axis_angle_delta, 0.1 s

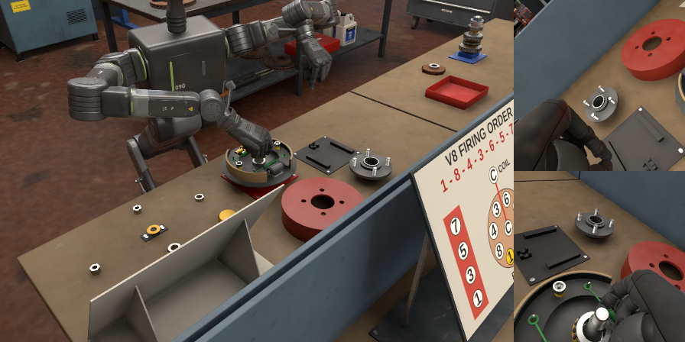R 475 21 919, -24 27 -93, 78 63 -1, 27, tips 16 17 124, 16 73 125, 6 44 63, -10 43 56, -22 42 51. L 419 262 1040, 0 -1 -100, -100 -1 0, 0, tips 14 -37 123, 19 -49 125, 6 -44 68, -10 -41 61, -21 -40 55. Base. Camera 1410 -585 1639, -69 44 -58, 55 83 -3

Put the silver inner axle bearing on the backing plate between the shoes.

right position: 0.0 0.0 -0.1; rotation: 0.36 -0.92 -0.13 0.2; gripper: 1.2; thumb: 0.2 1.8 -0.3; index: 0.2 -1.7 -0.4; ring: 0.0 0.0 0.0; little: 0.1 -0.1 0.0
left position: 0.0 0.0 0.1; rotation: 0.78 -0.61 -0.13 0.1; thumb: 0.0 -0.3 -0.1; index: 0.0 -0.2 0.0; middle: 0.0 0.0 0.0; ring: 0.0 0.0 0.0; little: 0.0 0.0 0.0
